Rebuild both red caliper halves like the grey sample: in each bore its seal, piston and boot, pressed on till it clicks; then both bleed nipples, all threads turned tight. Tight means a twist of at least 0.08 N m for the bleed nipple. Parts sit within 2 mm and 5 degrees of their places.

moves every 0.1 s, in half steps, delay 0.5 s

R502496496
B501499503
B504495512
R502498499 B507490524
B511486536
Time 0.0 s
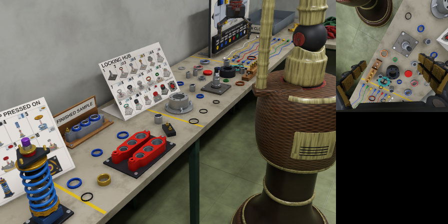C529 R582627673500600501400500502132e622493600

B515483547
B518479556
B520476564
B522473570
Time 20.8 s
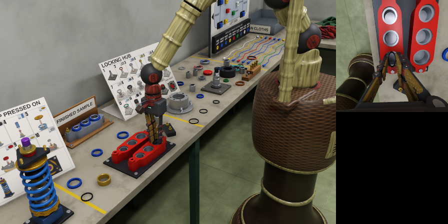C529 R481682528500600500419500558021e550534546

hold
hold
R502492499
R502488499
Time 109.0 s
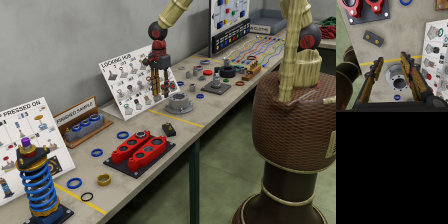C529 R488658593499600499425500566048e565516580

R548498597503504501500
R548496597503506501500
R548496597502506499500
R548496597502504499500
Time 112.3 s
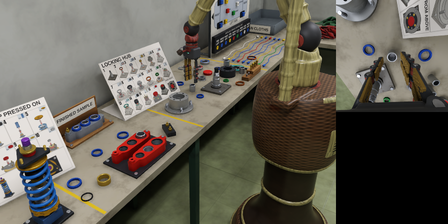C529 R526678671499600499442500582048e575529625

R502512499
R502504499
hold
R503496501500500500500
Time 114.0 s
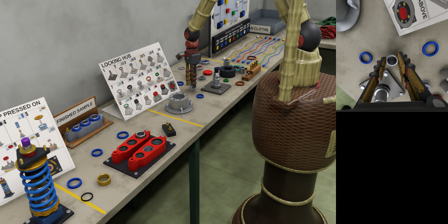C529 R526685672499600500458500591033e573533627

R503480501
R503462501
R503444498
R503446498
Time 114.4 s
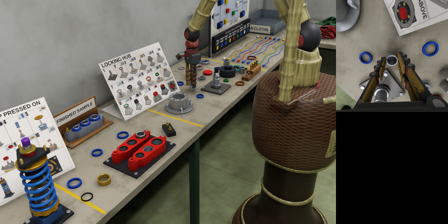C529 R526685672499600500458500591032e573533627

R503470501
hold
hold
hold
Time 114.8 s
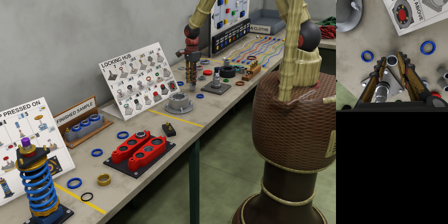C529 R526679672499600500458500591032e576528625

hold
hold
R503494498
hold
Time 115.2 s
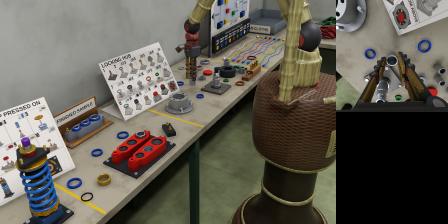C529 R526675672499600499458500591032e577527624

hold
hold
R504466500500498500500
R503434498500496500500
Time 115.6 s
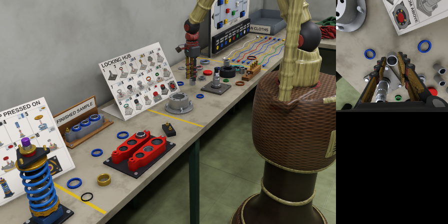C529 R526675672499600500458500591032e577526624

R497408492500494500500
R495402480500492500500
R481414458500490500500
R468438433499492498500
R458466413499492498500
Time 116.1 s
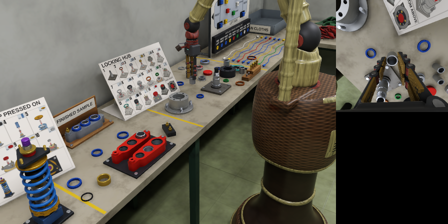C529 R526669672499600500457500590032e579522621

R454484406498492501500
R457494404498492501500
R458496406498492501500
R457496404498492501500
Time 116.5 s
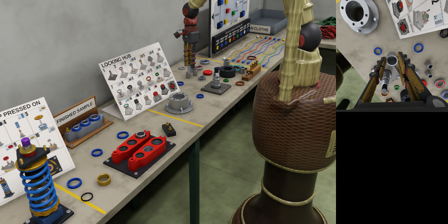C529 R522652662499600500452500587032e583513611

R456496405498492501500
R456496405498490501500
R455496403498490501500
R455496403498492501500
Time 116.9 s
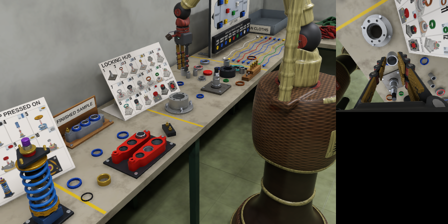C529 R511650642500600500446500584032e579511601

R456496405498492501500
R456496405498492504500
R457496404498492504500
R457496404498492501500
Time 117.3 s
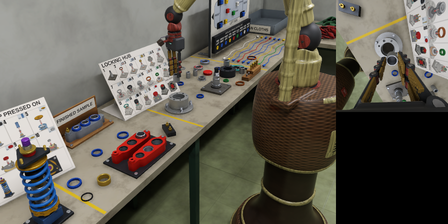C529 R501650621500600500440500580032e575511592

R456496405498492501500
R454496406498492501500
R454494406498492501500
R456496405498492501500
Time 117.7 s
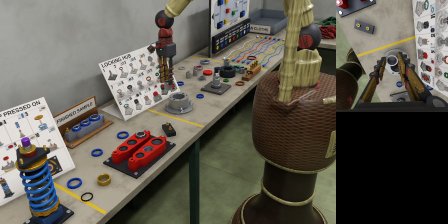C529 R491650600499600500436499576032e570512582

R457496404498492501500
R456494405498492501500
R456494405498492501500
R456496405498492501500
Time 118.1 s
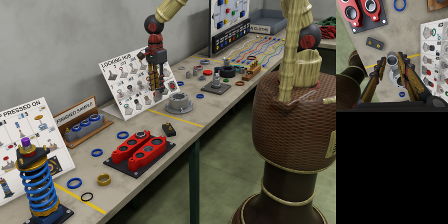C529 R480650579499600499431500572032e564515573

R456498405499490503500
R457502407499490503500
R459512410498492501500
R464536423498492501500
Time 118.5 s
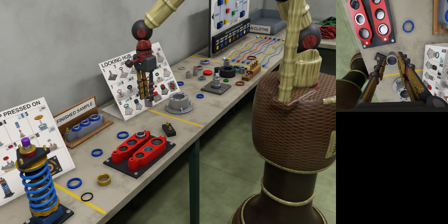C529 R470650558500600499427500568032e557520564

R473564441498492501500
R487572468499494503500
R497564488499494503500
R503540501
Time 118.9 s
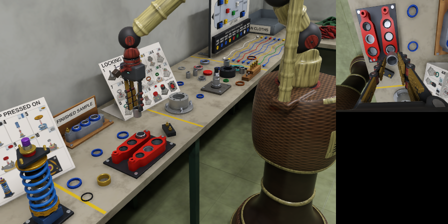C529 R459652537500600499422500563032e550528554

R505518504
R504502502
hold
hold
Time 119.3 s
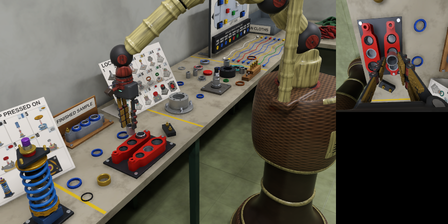C529 R455667528499600499419500558032e543540548

hold
hold
hold
hold
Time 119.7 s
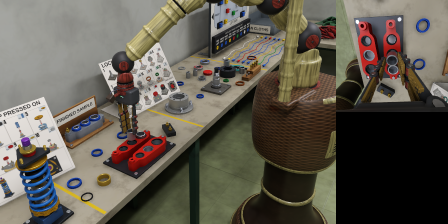C529 R455670528499600499419500558032e542541548

R504494502
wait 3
R502508499
R502518499
R503520501
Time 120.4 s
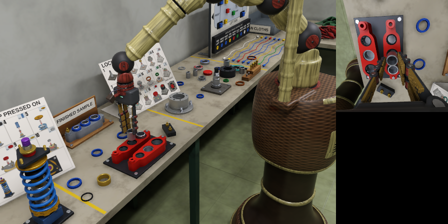C529 R455670529499600499419500558032e542541549

R503512501500496500500
R504504500500484500500
R504500500501472502500
R503500501501464502500
R503502501500462500500
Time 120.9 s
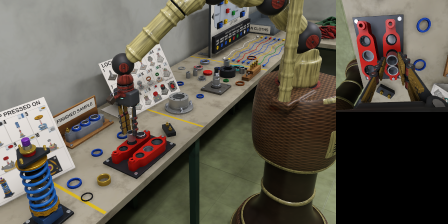C529 R455673529499600499419500558032e541543548

R503504501500464500500
R503504501500464500500
R504504500500462500500
R504506500500468500500
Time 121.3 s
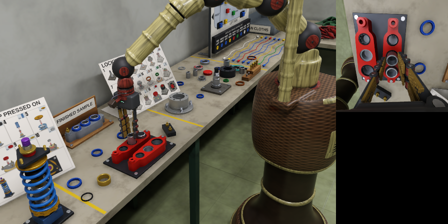C529 R455675529499600499411499545032e541544548

R503510501500494500500
R503512501500522500500
R503514501500536500500
R503520501500538500500
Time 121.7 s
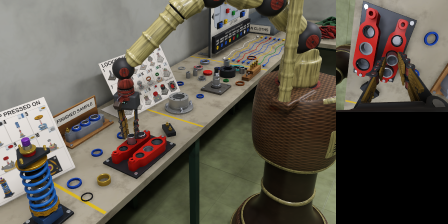C529 R455676529499600499402500519032e540545548

R503526501500540500500
R503528501500540500500
R503526501501538502500
R503522501501536502500
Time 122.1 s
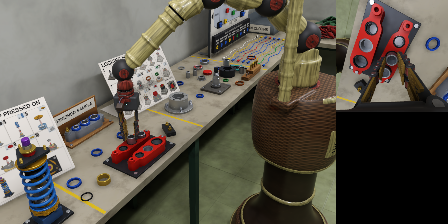C529 R455678529500600499402500520032e539547548

R503518501499524503500
hold
hold
R503506501
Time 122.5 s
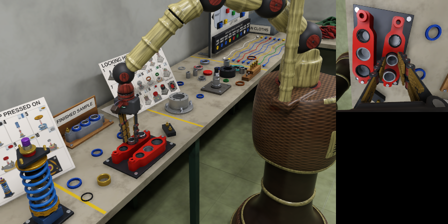C529 R455682529500600499411500546033e538549548

R503496501497504499513
Re493494500
R503494501
hold
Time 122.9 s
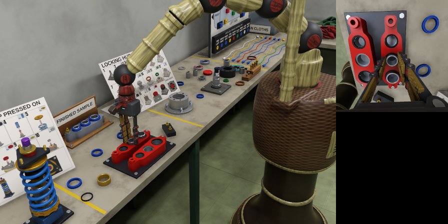C529 R455682529499600499417499556032e538550547

hold
hold
hold
R504496500
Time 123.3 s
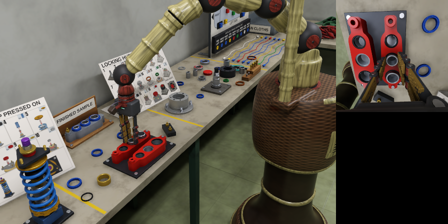C529 R455682529499600499418500557032e538548548

R504492500
R504480500
R502464499
R503444501501500502497
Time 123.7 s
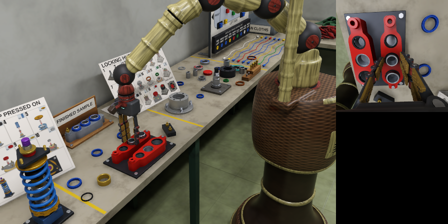C529 R455682529499600498418500558045e538548548

R506430506
R514416519
R527414540
R541434566501500497500
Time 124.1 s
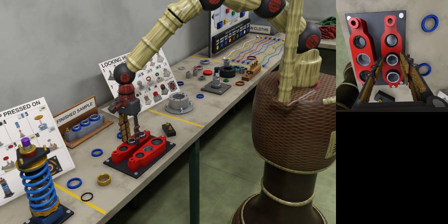C529 R455679529499600498418500558045e539545548

R553464585
R558488594
R558496594
R558498594
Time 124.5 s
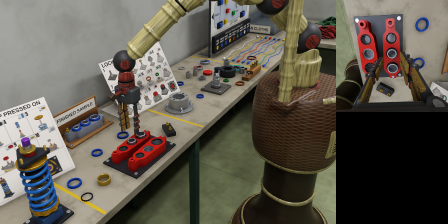C529 R457664532498600499418499558044e546533551

R558496594
R559496593
R559496593
R558496594
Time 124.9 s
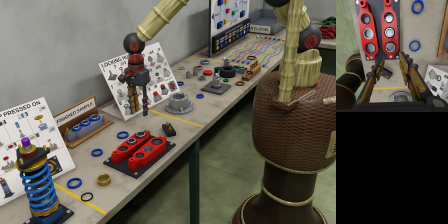C529 R468658550499600499418500558042e554524561

R558496594
R558498594
R556496595
R554496596
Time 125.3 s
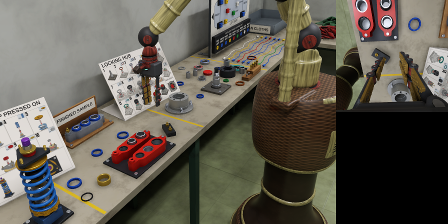C529 R480658571499600498418500558042e561517571

R550498596
R547498598
R543496600
R540496602
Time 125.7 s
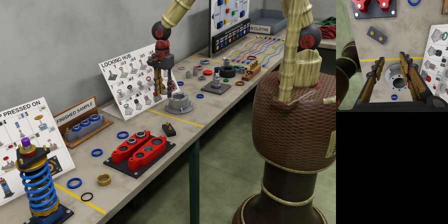C529 R492658592499600499418500558042e568514581

R535496603
R529496604
R526496606
R522496608
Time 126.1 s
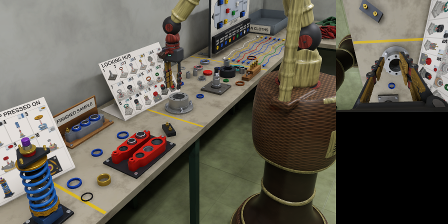C529 R503658613499600499418500558042e573512591

R520496608
R517498607
R515498608
R516496610
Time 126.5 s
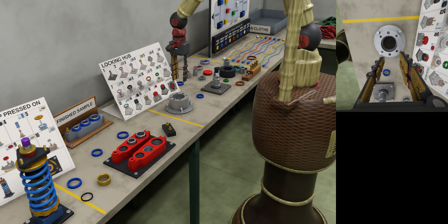C529 R510658636499600499418500558042e576514603

R518496609
R517496607
R517496607
R517498607
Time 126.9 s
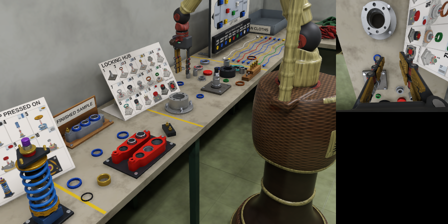C529 R514658660499600499418500558042e576519615

R518498609
R517502607
R516510603
R514540588
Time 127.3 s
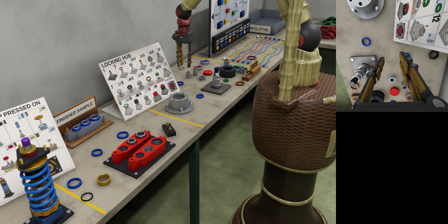C529 R517658684499600499418500558042e577525627

R511566568
R507576538
R503566512
R502544496
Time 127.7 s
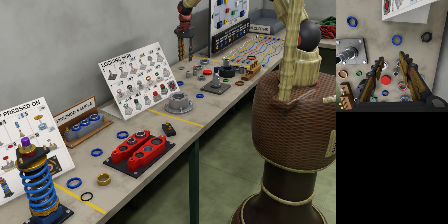C529 R520659708500600499418500558042e578536640

R501520494
hold
hold
R502498499
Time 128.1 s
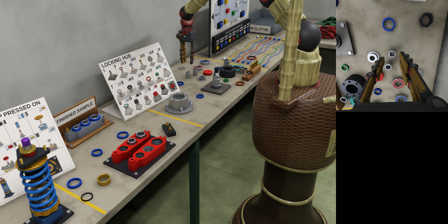C529 R522673721500600498418501558042e576549648

hold
hold
hold
R502498496
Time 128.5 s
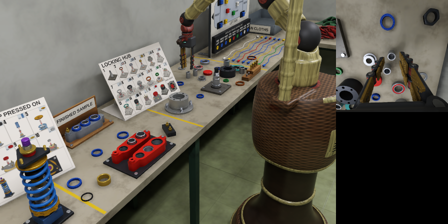C529 R522677720500600500418500558042e576551649

hold
R501496497
hold
hold
hold
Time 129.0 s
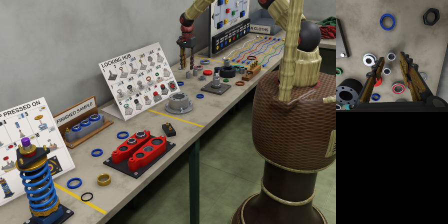C529 R522678720499600500418500558042e576551649

R504522500
R506542499
R506540499
R503516501
R503504498
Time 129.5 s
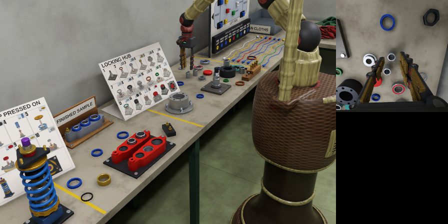C529 R522677720500600500418500558042e575551648

hold
hold
R502496499501500502476
Re493508511
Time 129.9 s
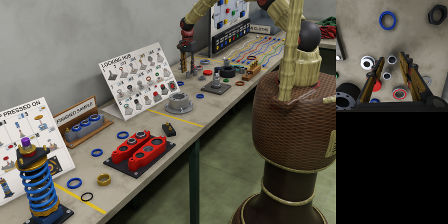C529 R522685720500600499418500558042e575555650

hold
hold
hold
hold
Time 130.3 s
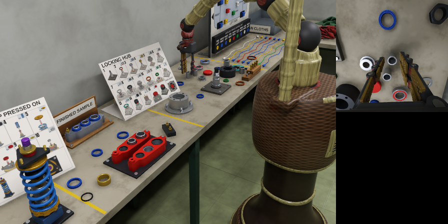C529 R523685720499600500418500558042e575555650

hold
hold
hold
hold
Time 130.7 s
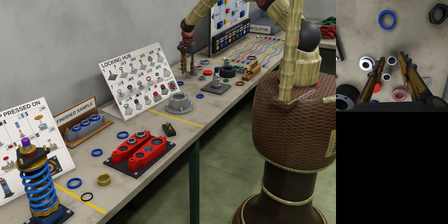C529 R523685720499600500418499558031e575555650

R502490499
R502478499
R502460499
R503444498
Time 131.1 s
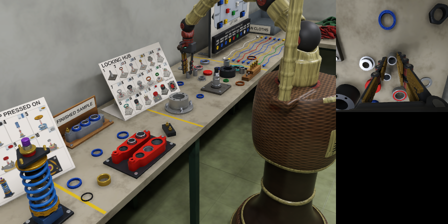C529 R523685720499600500418499558026e575555650

R503448498
R502472499
R502494499
hold
